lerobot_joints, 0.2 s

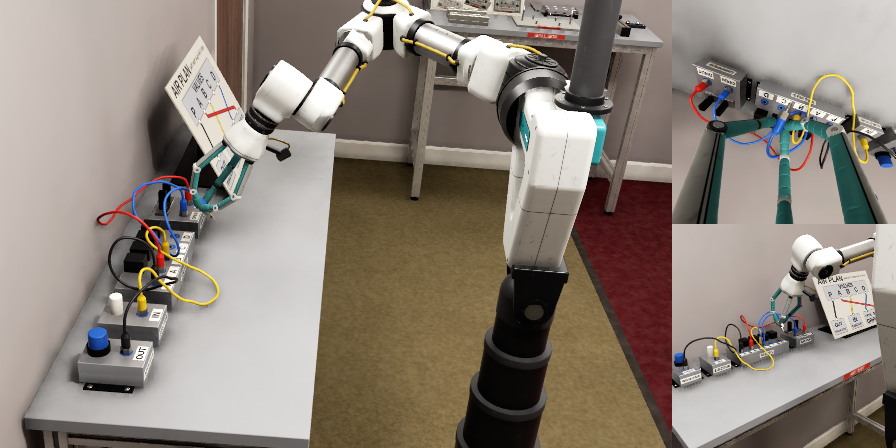R joints 100 48 -109 126 55 -71 3, 621 -145 152, 51 1 -86, 10 99 8, 8, tips 0 -20 199, 5 3 198, -3 3 198. Torso joints 385. Base. Camera 284 1251 894, 5 -88 -47, -99 -9 7
{"j1.pos": 99.9, "j2.pos": 48.3, "j3.pos": -109.3, "j4.pos": 126.0, "j5.pos": 55.1, "j6.pos": -71.1, "j7.pos": 3.5, "grip.pos": 4, "thumb_x.pos": 0.0, "thumb_y.pos": -19.9, "thumb_z.pos": 198.8, "index_x.pos": 5.1, "index_y.pos": 2.9, "index_z.pos": 198.3, "middle_x.pos": -3.4, "middle_y.pos": 3.2, "middle_z.pos": 197.7, "t1.pos": 384.7, "forward.pos": 0.0, "left.pos": 0.0, "turn_left.pos": 0.0}

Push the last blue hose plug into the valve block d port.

{"j1.pos": 93.0, "j2.pos": 52.8, "j3.pos": -115.6, "j4.pos": 121.7, "j5.pos": 28.5, "j6.pos": -60.2, "j7.pos": 1.5, "grip.pos": 5, "thumb_x.pos": 0.0, "thumb_y.pos": -5.4, "thumb_z.pos": 194.3, "index_x.pos": -12.4, "index_y.pos": -7.1, "index_z.pos": 189.8, "middle_x.pos": 12.1, "middle_y.pos": -6.8, "middle_z.pos": 190.2, "t1.pos": 384.4, "forward.pos": -0.1, "left.pos": -0.1, "turn_left.pos": 0.0}
